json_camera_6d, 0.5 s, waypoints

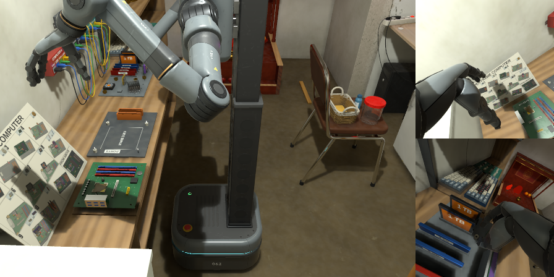R -375 -464 1973, -24 81 54, 4 -54 84, 12, tips 17 26 124, 25 66 125, 6 44 75, -13 40 66. L -368 -158 882, 0 80 60, 100 0 -1, 96, tips 17 13 122, 29 -106 123, 6 -107 125, -18 -107 121. Base. Camera 872, 0 -80 -60
{"right": {"position": [-0.375, -0.464, 1.973], "rotation": [-0.969, -0.225, -0.097, 0.043, -0.545, 0.838], "gripper": 0.012, "thumb": [0.017, 0.026, 0.124], "index": [0.025, 0.066, 0.125], "middle": [0.006, 0.044, 0.075], "ring": [-0.013, 0.040, 0.066]}, "left": {"position": [-0.368, -0.158, 0.882], "rotation": [0.005, -0.598, 0.801, 1.000, 0.000, -0.006], "gripper": 0.096, "thumb": [0.017, 0.013, 0.122], "index": [0.029, -0.106, 0.123], "middle": [0.006, -0.107, 0.125], "ring": [-0.018, -0.107, 0.121]}, "base": [0.000, 0.000, 0.000]}

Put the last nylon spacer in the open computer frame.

{"right": {"position": [-0.375, -0.426, 2.003], "rotation": [-0.968, -0.235, -0.094, 0.043, -0.518, 0.854], "gripper": 0.012, "thumb": [0.017, 0.026, 0.124], "index": [0.026, 0.066, 0.125], "middle": [0.006, 0.044, 0.075], "ring": [-0.013, 0.040, 0.066]}, "left": {"position": [-0.368, -0.158, 0.882], "rotation": [0.005, -0.598, 0.802, 1.000, -0.001, -0.006], "gripper": 0.096, "thumb": [0.017, 0.013, 0.122], "index": [0.029, -0.106, 0.123], "middle": [0.006, -0.107, 0.125], "ring": [-0.018, -0.107, 0.121]}, "base": [0.000, 0.000, 0.000]}
